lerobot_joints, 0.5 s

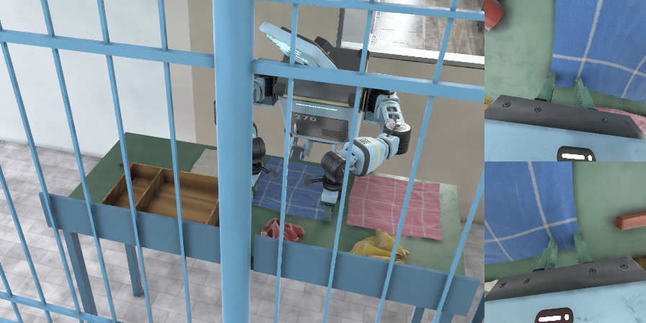R joints 129 15 -88 57 91 -95 -47, 662 -126 13, 0 0 -100, 100 -1 0, 32. L joints 131 18 -91 58 94 -93 -51, 665 151 13, 0 0 -100, -100 1 0, 35. Torso joints 276. Base. Camera 2024 281 1170, -78 -25 -58, -31 95 0
{"right_j1.pos": 129.0, "right_j2.pos": 14.9, "right_j3.pos": -87.6, "right_j4.pos": 56.7, "right_j5.pos": 91.1, "right_j6.pos": -94.7, "right_j7.pos": -47.3, "right_grip.pos": 29, "left_j1.pos": 130.7, "left_j2.pos": 17.8, "left_j3.pos": -91.4, "left_j4.pos": 57.5, "left_j5.pos": 94.4, "left_j6.pos": -92.9, "left_j7.pos": -51.0, "left_grip.pos": 32, "t1.pos": 275.5, "forward.pos": 0.0, "left.pos": 0.0, "turn_left.pos": 0.0}

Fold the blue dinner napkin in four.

{"right_j1.pos": 128.7, "right_j2.pos": 15.7, "right_j3.pos": -87.5, "right_j4.pos": 58.6, "right_j5.pos": 90.9, "right_j6.pos": -94.5, "right_j7.pos": -46.3, "right_grip.pos": 19, "left_j1.pos": 130.4, "left_j2.pos": 18.8, "left_j3.pos": -91.3, "left_j4.pos": 59.8, "left_j5.pos": 94.2, "left_j6.pos": -92.5, "left_j7.pos": -50.2, "left_grip.pos": 19, "t1.pos": 275.3, "forward.pos": 0.0, "left.pos": 0.0, "turn_left.pos": 0.0}
